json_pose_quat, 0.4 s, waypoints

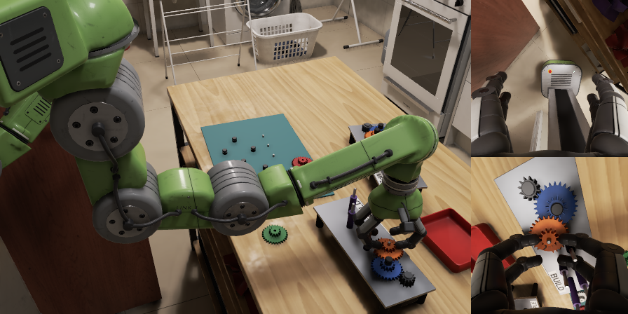R 380 -568 75, 0 0 -100, -42 91 0, 24, tips 18 -20 130, 18 20 130, -18 19 131, -18 -19 131. L 362 138 106, 0 0 -100, 0 -100 0, 126, tips 18 74 147, 18 -74 147, -18 -74 147, -18 74 147. Base. Camera -285 -589 762, 70 37 -61, 44 -90 -4
{"right": {"position": [0.380, -0.568, 0.075], "rotation": [0.001, 0.217, -0.976, 0.002], "gripper": 0.024, "thumb": [0.018, -0.020, 0.130], "index": [0.018, 0.020, 0.130], "middle": [-0.018, 0.019, 0.131], "ring": [-0.018, -0.019, 0.131]}, "left": {"position": [0.362, 0.138, 0.106], "rotation": [0.000, -1.000, 0.000, 0.001], "gripper": 0.126, "thumb": [0.018, 0.074, 0.147], "index": [0.018, -0.074, 0.147], "middle": [-0.018, -0.074, 0.147], "ring": [-0.018, 0.074, 0.147]}, "base": [0.000, 0.000, 0.000]}

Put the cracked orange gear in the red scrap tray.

{"right": {"position": [0.380, -0.568, 0.073], "rotation": [0.000, 0.217, -0.976, 0.001], "gripper": 0.028, "thumb": [0.018, -0.023, 0.130], "index": [0.018, 0.021, 0.130], "middle": [-0.018, 0.011, 0.131], "ring": [-0.018, -0.011, 0.131]}, "left": {"position": [0.363, 0.138, 0.106]}}
